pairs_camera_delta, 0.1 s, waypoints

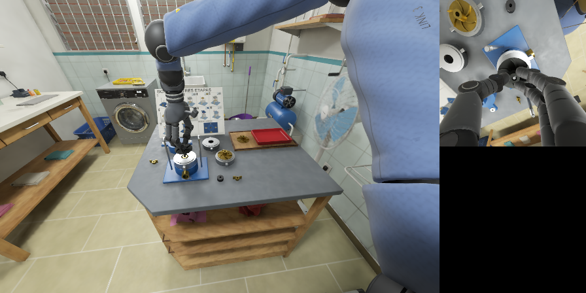R -155 -17 615, -1 81 59, -46 52 -72, 9, tips 0 -17 176, 15 16 178, -15 14 178. Base. Head -12 36. Camera 506, 0 -81 -59

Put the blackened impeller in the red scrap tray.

position x=+0 y=-49 z=-35 rotation rx=+0.1 ry=+0.4 rz=+0.0 grip=-9 thumb thumb_x=+0 thumb_y=+8 thumb_z=-3 index index_x=+0 index_y=-6 index_z=-2 middle middle_x=+0 middle_y=-7 middle_z=-2 | base forward=+0 left=+0 turn_left=+0.0 | head pan=+0.9 tilt=-0.1
